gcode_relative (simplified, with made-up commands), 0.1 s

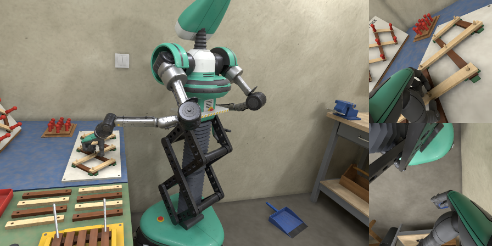R -55 -261 -18, -94 -18 -28, 29 -4 -95, 96, tips 15 -12 123, 21 106 124, 4 106 125, -13 107 122, -28 104 102. L 131 525 18, 2 1 -100, -97 -26 -2, 14, tips 18 -26 106, 18 -67 108, 7 -43 68, -9 -40 61, -21 -40 55. Base. Camera -808 951 557, 64 -69 -34, -71 -70 9

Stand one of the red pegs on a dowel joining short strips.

T2 G91 G1 X0.0 Y0.1 Z10.6 A0.0 B0.0 C0.0 S18.0
T2 M100 (middle) 0.0 0.1 1.3
T2 M100 (ring) -1.0 0.0 0.3
T2 M100 (little) 0.0 0.1 2.3
